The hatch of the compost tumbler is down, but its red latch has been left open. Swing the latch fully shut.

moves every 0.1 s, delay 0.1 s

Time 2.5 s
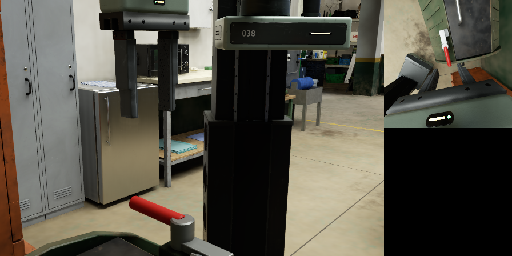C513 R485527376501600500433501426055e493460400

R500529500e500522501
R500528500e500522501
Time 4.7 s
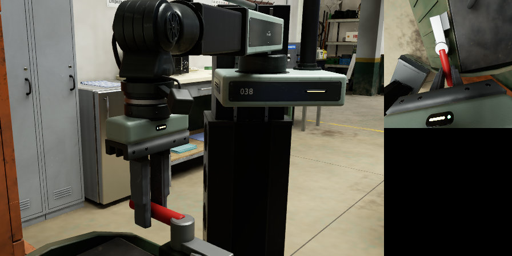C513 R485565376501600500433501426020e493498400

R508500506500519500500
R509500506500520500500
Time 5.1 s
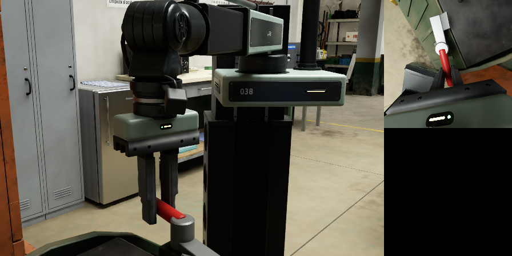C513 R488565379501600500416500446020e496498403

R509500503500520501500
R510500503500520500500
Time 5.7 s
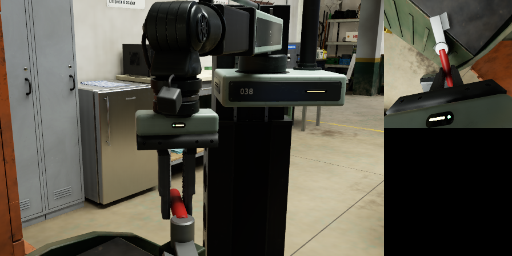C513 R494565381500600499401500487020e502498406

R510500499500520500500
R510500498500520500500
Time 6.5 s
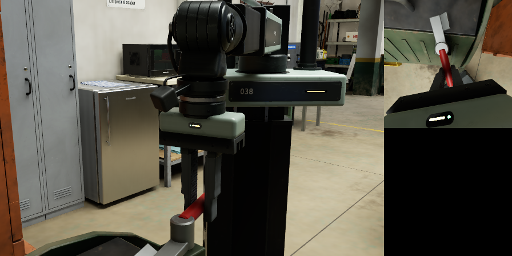C513 R503565380499600500410500544020e510498404

R507500492500520499500
R506500492500518500500
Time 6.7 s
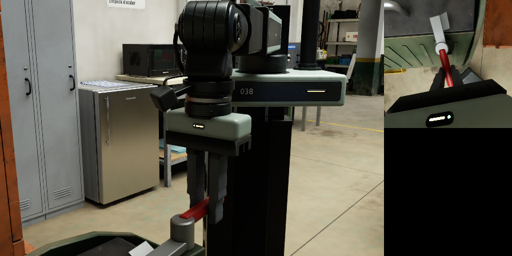C513 R505565379500600500418500557020e511498403

R503500495500511500500
hold
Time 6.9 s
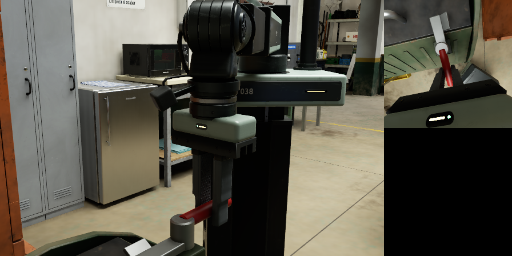C513 R507565377500600500426500567020e512498402

hold
R501500497499503500540
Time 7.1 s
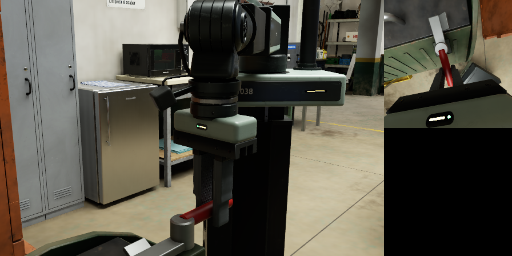C513 R507565377500600500427500568020e512498402

R501500497499503500540
R501500497500502500540
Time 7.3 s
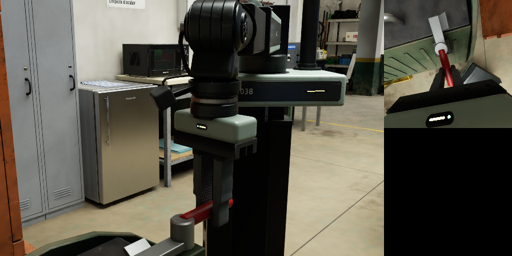C513 R507565377500600500427500569020e513498402

R500500498500502500540
R499500500500501500540
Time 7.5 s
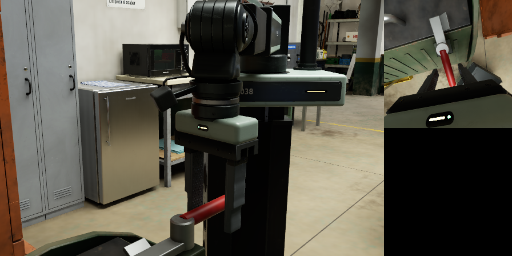C513 R507565376500600500428500569060e513498401

R500500501500501500540
R500500500500500500540
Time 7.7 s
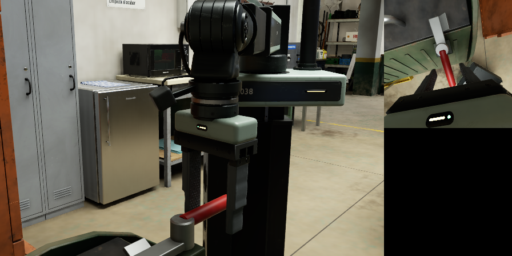C513 R507565377500600500429500570083e513498401

R500500500499500500511
R502500503
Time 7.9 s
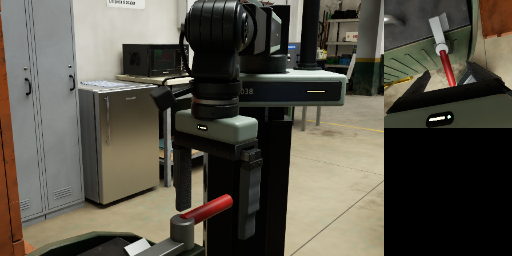C513 R507565377500600500429500570110e513498401

R516500518
R531500534
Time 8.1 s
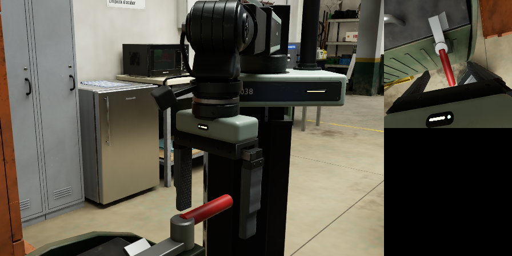C513 R508565378500600499429500570109e513498402

R537500542
R538500542
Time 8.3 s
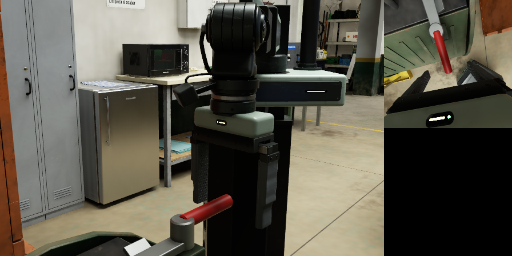C513 R516565386500600499429500570109e519498409

R537500542
R535499539
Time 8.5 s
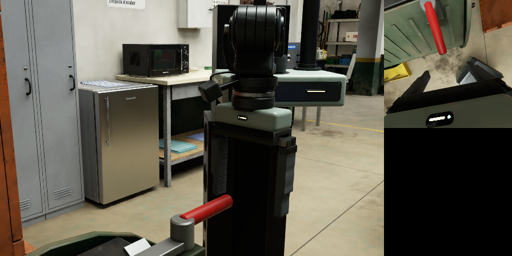C513 R524565395499600499429500570109e526498419

R522499524
R507500508
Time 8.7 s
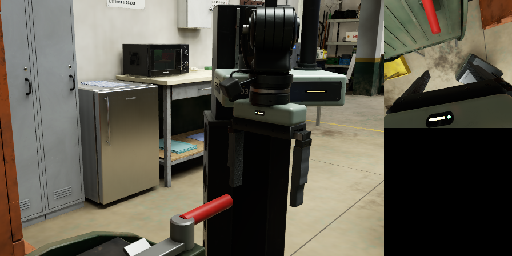C513 R531565403499600499429500570109e533498428

hold
R500500500
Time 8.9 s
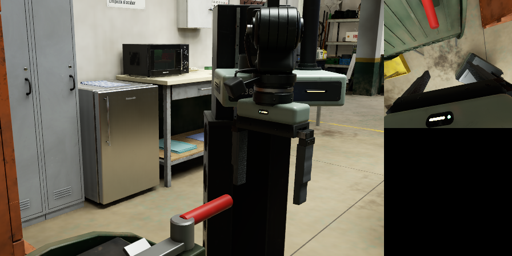C513 R531565404499600499429500570109e535498430

hold
hold
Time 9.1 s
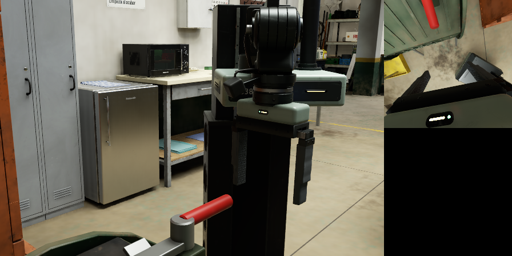C513 R532565404500600499429500570109e535498430

hold
hold
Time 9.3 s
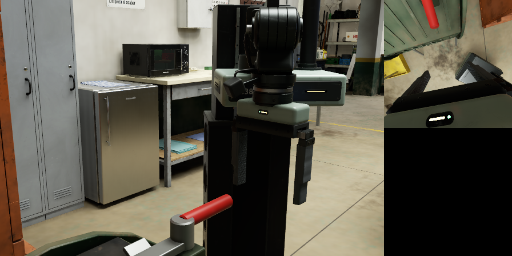C513 R532565404500600499429500570109e535498430

hold
hold
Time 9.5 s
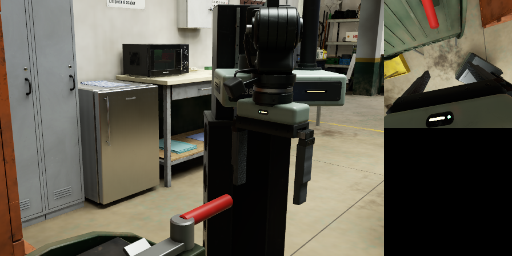C513 R532565404500600499429500570109e535498430

hold
hold
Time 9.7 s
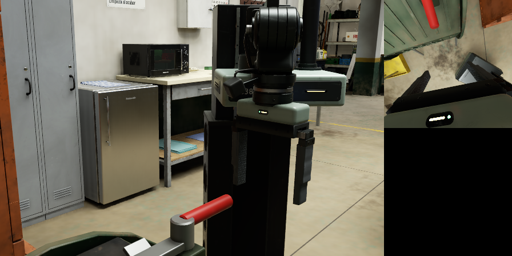C513 R532565404500600499429500570109e535498430

done
